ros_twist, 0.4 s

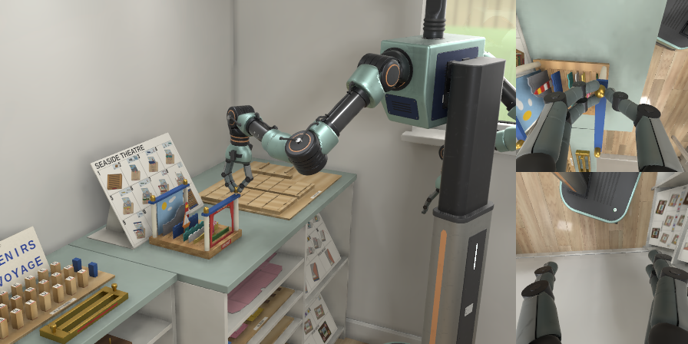R 94 -254 -7, 0 0 -100, 94 34 0, 126, tips 0 -75 146, 12 74 147, -12 74 147. L 432 464 177, 5 4 -100, -95 -32 -6, 6, tips 0 12 145, 12 -12 146, -12 -10 147. Base. Camera -1029 1716 882, 70 -64 -32, -68 -74 0

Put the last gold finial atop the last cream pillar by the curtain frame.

right_twist: {linear: {x: 0.000, y: 0.000, z: 0.000}, angular: {x: 0.00, y: 0.00, z: 0.00}}
right_gripper: {position: 0.126}
right_thumb: {thumb_x: 0.000, thumb_y: 0.000, thumb_z: 0.000}
right_index: {index_x: 0.000, index_y: 0.000, index_z: 0.000}
right_middle: {middle_x: 0.000, middle_y: 0.000, middle_z: 0.000}
left_twist: {linear: {x: -0.001, y: 0.000, z: -0.021}, angular: {x: 0.00, y: 0.00, z: 0.00}}
left_gripper: {position: 0.000}
left_thumb: {thumb_x: 0.000, thumb_y: 0.000, thumb_z: 0.000}
left_index: {index_x: 0.000, index_y: 0.000, index_z: 0.000}
left_middle: {middle_x: 0.000, middle_y: 0.000, middle_z: 0.000}
cmd_vel: {linear: {x: 0.000, y: 0.000}, angular: {z: 0.000}}
